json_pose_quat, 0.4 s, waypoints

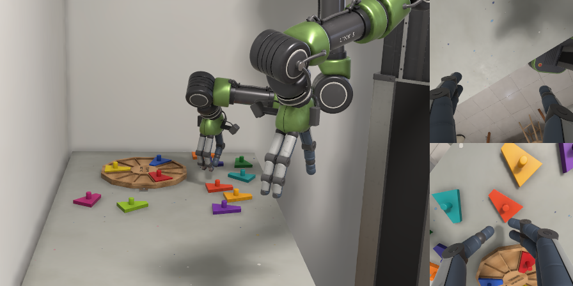R 165 -489 68, 0 0 -100, 100 7 0, 24, tips 0 -21 145, 12 20 147, -12 20 147. L 682 29 276, 0 0 -100, -100 0 0, 126, tips 0 75 145, 12 -74 147, -12 -74 147. Base. Camera 1763 577 680, -80 -53 -28, -56 83 3
{"right": {"position": [0.165, -0.489, 0.068], "rotation": [0.001, 0.684, 0.730, -0.001], "gripper": 0.024, "thumb": [0.000, -0.021, 0.145], "index": [0.012, 0.020, 0.147], "middle": [-0.012, 0.020, 0.147]}, "left": {"position": [0.682, 0.029, 0.276], "rotation": [0.000, -0.707, 0.707, 0.001], "gripper": 0.126, "thumb": [0.000, 0.075, 0.145], "index": [0.012, -0.074, 0.147], "middle": [-0.012, -0.074, 0.147]}, "base": [0.000, 0.000, 0.000]}

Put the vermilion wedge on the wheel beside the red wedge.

{"right": {"position": [0.171, -0.459, 0.056], "rotation": [0.001, 0.661, 0.750, -0.001], "index": [0.012, 0.020, 0.146], "middle": [-0.012, 0.021, 0.146]}}
